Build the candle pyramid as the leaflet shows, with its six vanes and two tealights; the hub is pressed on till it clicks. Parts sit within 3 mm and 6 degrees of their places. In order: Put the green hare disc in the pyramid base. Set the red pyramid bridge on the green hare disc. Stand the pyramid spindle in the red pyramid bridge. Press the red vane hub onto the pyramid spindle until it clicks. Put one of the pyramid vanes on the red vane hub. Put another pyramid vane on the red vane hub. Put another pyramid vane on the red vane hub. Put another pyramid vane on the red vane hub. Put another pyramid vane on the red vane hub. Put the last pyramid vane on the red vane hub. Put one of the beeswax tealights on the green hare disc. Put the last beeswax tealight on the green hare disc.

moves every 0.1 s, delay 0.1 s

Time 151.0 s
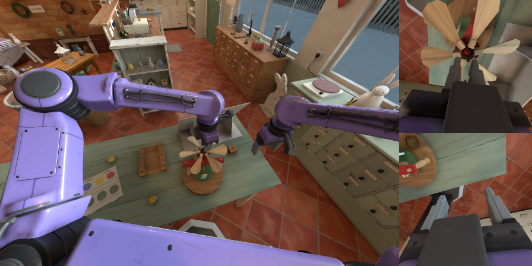C551 R566620321500600500598500519070e615535260 L508617324500600500465500593019e427545309

L496505500500484500500
L496507499500485500500
L497508499500487500500
L498510499500491500500
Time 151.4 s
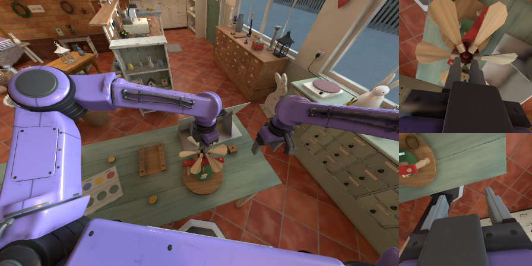C551 R566620321500600500598500519070e615535260 L507619324500600500446500584019e426543308

L499511500
L500510500
L500508500
L500505502500501500500
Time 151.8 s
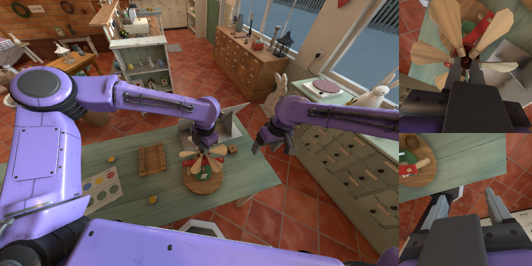C551 R566620321500600500598500519070e615535260 L506622323500600500440500580019e427544309

L500503503500502500500
L500502504
hold
L500502500
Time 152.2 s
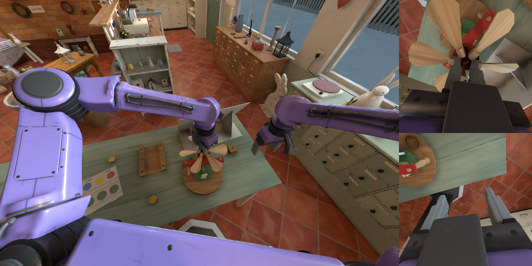C551 R566620321500600500598500519070e615535260 L506623325500600500441500581019e427545309

L499502497
hold
L499501498
L500496500
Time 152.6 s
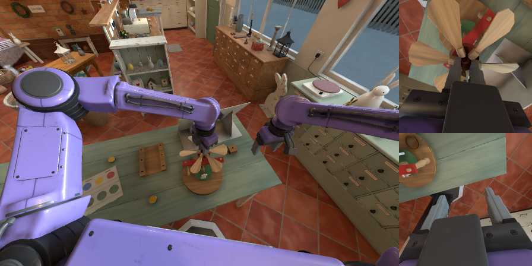C551 R566620321500600500598500519070e615535260 L506623324500600500441500581019e427544309

L500490500
L500480500
L500474500
L500479500
